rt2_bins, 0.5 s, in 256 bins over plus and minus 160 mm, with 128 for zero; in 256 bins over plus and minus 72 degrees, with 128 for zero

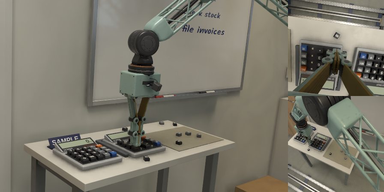R 935 -333 860, 0 0 -100, 100 0 0, 0. Base. Camera 1763 560 1248, -68 -71 -19, -73 68 8

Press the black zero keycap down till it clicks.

0 127 127 121 128 128 128 255 128 128 128
